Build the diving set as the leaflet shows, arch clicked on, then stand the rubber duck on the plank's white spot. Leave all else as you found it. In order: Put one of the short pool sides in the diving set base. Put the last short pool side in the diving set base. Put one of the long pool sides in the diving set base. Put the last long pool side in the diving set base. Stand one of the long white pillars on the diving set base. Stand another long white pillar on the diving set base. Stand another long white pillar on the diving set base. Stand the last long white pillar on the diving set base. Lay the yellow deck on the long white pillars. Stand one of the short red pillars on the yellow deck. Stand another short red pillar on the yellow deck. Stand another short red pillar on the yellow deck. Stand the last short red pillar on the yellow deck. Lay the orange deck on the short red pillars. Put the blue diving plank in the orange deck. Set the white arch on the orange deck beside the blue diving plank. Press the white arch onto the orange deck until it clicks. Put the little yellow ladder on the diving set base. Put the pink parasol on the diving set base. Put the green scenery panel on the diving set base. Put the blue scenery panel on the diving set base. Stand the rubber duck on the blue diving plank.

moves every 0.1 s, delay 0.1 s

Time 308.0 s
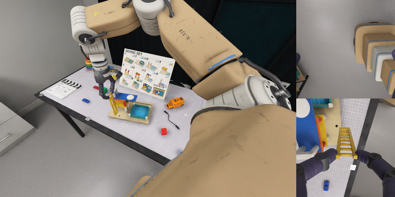C545 R455595353500600500469500405023t500481645i500520646e509510337 L370560224500600500565500576126t500575646i500426647e403489179 E450545

B533503521
B527502517
B523502515
B517502511
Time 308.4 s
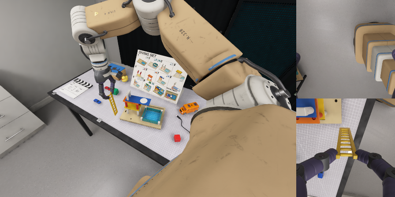C545 R455595353500600500469500405023t500481645i500520646e509509337 L370560224500600500565500576126t500575646i500426647e403489179 E450545

B511501507
hold
hold
hold
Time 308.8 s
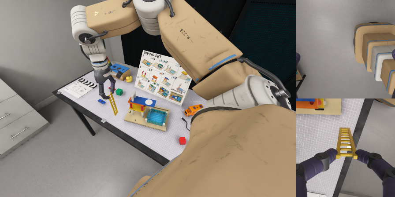C545 R455595353500600500469500405023t500481645i500520646e507509338 L371560224500600500565500576126t500575646i500426647e402489179 E450545

hold
hold
hold
hold
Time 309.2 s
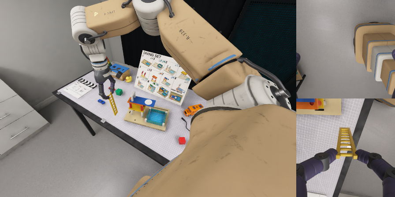C545 R454595353500600500469500405023t500481645i500520646e506510338 L370560224500600500565500576126t500575646i500426647e402489179 E450545

hold
R510504508
R520510518499500500500
R529516528
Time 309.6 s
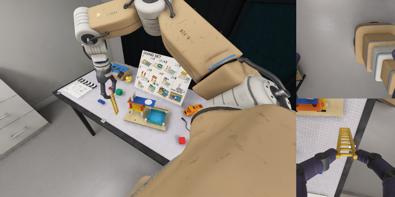C545 R456596355500600500469500405023t500481645i500520646e508510339 L370560224500600500565500576126t500575646i500426647e402489180 E450545

R534518533499500501500e521517520
R532518531499500501500
R527516525
R516513514500500500500e505515508
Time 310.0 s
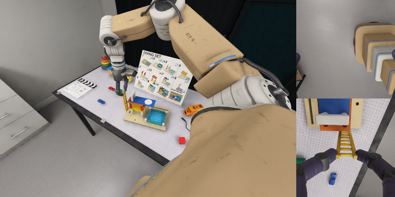C545 R469604368499600497469497405023t500481645i500520646e517515346 L370560224500600500565500576126t500575646i500426647e402489179 E450545

R506510504
R502508500
R501506499
hold
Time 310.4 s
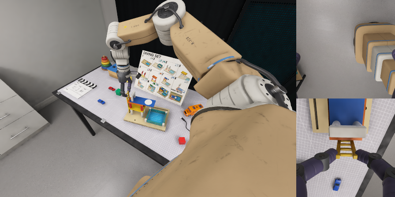C545 R472609371499600497469497405023t500481645i500520646e519520349 L370560224500600500565500576126t500575646i500426647e402489179 E450545

hold
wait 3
R500499499
hold
hold
